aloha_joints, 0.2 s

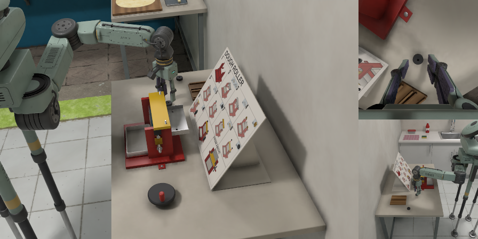R joints -87 106 88 105 -106 -88 -62, 633 267 53, 0 0 -100, -70 72 0, 46. Torso joints 606. Base. Camera 660 -957 889, 1 79 -62, 100 -5 -5
[-1.519, 1.849, 1.540, 1.827, -1.848, -1.527, -1.078, 0.38, 0.606, 0.000, 0.000, 0.000]

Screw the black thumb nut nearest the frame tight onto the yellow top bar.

[-1.516, 1.843, 1.547, 1.829, -1.840, -1.523, -1.077, 0.38, 0.606, 0.000, 0.000, 0.000]
